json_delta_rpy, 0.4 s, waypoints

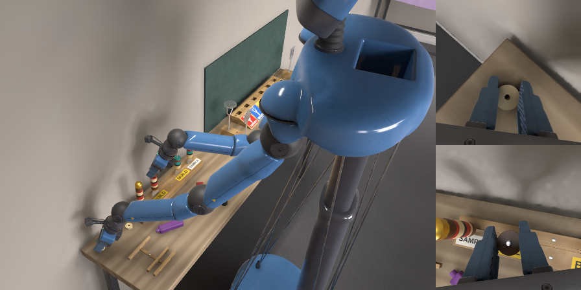R 606 47 170, 49 10 -86, 18 -98 -2, 28. L 677 349 20, 46 18 -87, 37 -93 0, 26. Base. Camera -54 1046 1296, 27 -72 -64, -93 -38 3

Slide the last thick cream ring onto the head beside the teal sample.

{"right": {"position": {"x": -0.1, "y": 0.7, "z": -2.1}, "rotation": {"roll": -1.1, "pitch": 0.3, "yaw": 0.0}, "grip": 0.44}, "left": {"grip": 0.01}, "base": {"forward": 0.1, "left": 0.1, "turn_left": 0.0}}
